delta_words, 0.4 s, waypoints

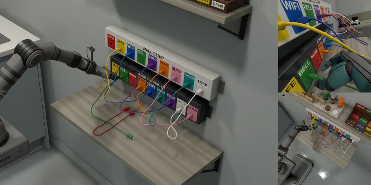R -79 982 1624, 60 55 59, 66 7 -75, 15, tips 12 21 105, 13 59 106, 5 37 61. Base. Camera 1139, 2 55 83, 100 -3 0

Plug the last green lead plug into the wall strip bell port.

R left 124 up 31 near 89 tipnear 3 cw 6 tipright 3 open 1t500499500i500502500m500500500 B500500500
